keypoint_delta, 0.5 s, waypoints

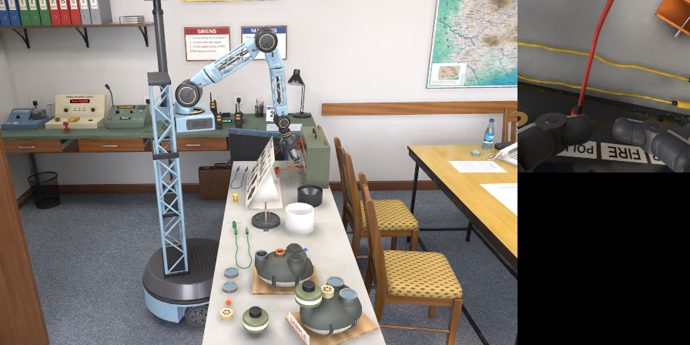R 203 923 2547, 30 94 17, -26 -9 96, 16, tips 0 -21 158, 30 125 157, 0 18 160, -30 124 157. Camera 1024, -1 36 93, 100 2 0

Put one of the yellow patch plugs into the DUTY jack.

R483513544481497559455495533t500500500i500500500m500500500r500500500
